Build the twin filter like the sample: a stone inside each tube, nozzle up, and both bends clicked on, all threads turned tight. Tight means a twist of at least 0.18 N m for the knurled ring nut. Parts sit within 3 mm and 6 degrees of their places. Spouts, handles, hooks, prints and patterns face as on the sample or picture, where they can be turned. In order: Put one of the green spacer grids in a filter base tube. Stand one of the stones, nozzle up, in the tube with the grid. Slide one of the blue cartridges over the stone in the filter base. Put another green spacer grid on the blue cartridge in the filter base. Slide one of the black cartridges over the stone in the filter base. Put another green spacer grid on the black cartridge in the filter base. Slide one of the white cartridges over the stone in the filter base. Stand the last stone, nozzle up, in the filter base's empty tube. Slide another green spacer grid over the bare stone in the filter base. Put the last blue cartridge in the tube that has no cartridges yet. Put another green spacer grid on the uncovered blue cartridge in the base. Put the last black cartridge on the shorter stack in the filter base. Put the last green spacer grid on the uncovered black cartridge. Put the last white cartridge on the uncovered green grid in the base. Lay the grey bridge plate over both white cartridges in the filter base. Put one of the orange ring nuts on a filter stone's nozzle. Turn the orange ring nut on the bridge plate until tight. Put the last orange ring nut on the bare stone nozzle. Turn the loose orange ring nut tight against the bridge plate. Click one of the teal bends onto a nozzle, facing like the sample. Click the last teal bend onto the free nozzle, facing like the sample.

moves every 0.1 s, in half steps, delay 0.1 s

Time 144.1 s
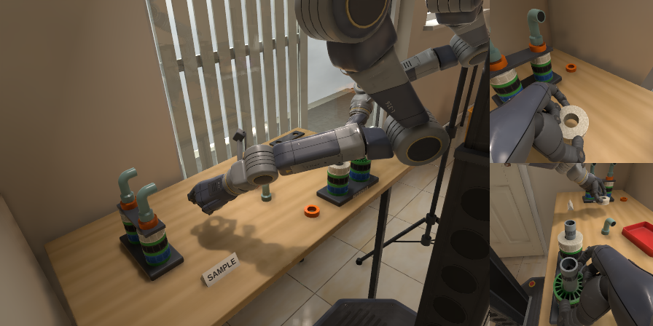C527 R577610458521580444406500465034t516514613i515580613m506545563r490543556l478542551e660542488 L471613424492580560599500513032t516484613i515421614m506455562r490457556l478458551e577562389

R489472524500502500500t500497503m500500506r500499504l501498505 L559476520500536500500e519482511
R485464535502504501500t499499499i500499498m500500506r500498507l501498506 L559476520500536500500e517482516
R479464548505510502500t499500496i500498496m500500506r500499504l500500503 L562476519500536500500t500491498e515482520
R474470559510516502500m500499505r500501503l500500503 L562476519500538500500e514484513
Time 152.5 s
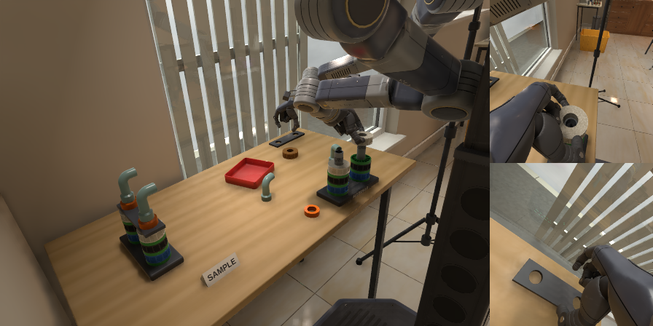C527 R532618551500600500434500575041t515508617i515585619m506544574r490540566l479540559e620542507 L577593458557580480468500405031t516484611i515421614m506455562r490457556l478458551e594545395

R500534496500504500500
R499546497
R501542498
R502526496
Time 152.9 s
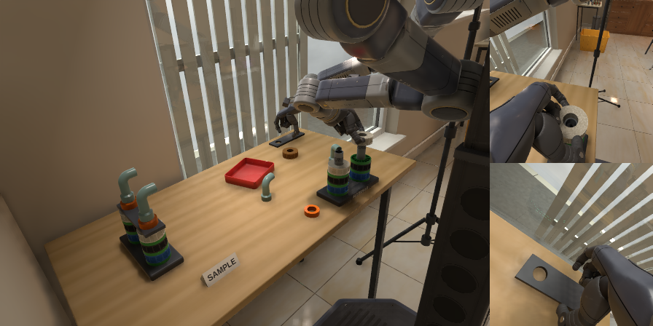C527 R532624551500600500435500576041t515508617i515585619m506544574r490540566l478539560e618546505 L577593458557580480468500405031t516484611i515421614m506455562r490457556l478458551e594545395

R501514498t501506492i501492489
R499512497t501512489i501489489
R499512497i501490491
Rt499501500i499501500
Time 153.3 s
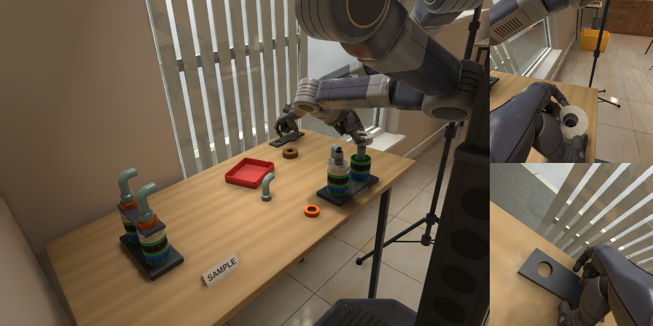C527 R532630551500600500435500576031t516514611i516577610m506544574r490540566l478539560e616547504 L577593458557580480468500405031t516484611i515421614m506455562r490457556l478458551e594545395

Rt499502502i500497501m500500497r500501498l501501498
Rt500507501i501492499r500500497
R502500496t501510499i502490497m500500497l501501497
Rt501510498m500500497r500500497
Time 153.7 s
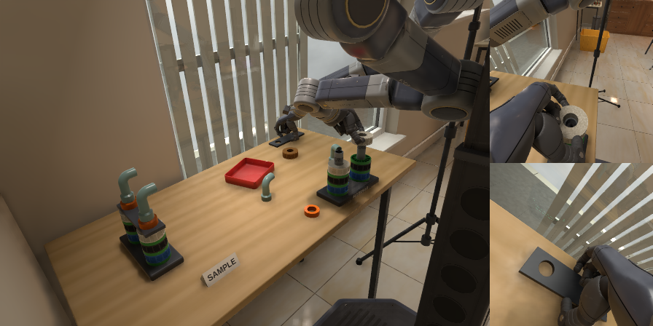C527 R532631551500600500435500576028t515517610i516576609m506544572r490540565l479540558e615548503 L577593458557580480468500405031t516484611i515421614m506455562r490457556l478458551e594545395

Rt502512494i502489495m500500497r500500497l501500498
Rm500500497r500500497l500500498
Rt501511495m500500497r500500497l500500498
Rm500500497l500500498
